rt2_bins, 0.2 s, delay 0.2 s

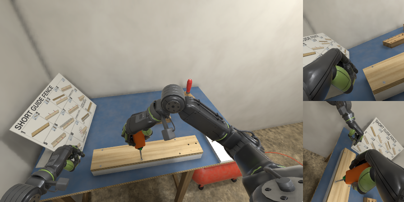R 392 -135 1012, 5 0 -100, 45 89 2, 31, tips -4 20 121, 23 62 123, 3 71 125, -12 78 121, -28 68 109. L 505 74 909, 31 -47 -83, -85 26 -46, 0, tips 21 -44 80, 17 -48 124, 6 -44 75, -10 -40 66, -22 -38 59. Base. Camera 95 -39 1448, 70 -35 -63, -45 -89 0

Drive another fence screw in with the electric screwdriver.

0 128 128 128 128 128 128 211 128 128 128 128 128 128 128 128 128 128 128 128 128 128 128 128 128 128 128 128 128 255 128 128 128 128 128 128 128 128 128 128 128 128 128 128 128 128 128 128
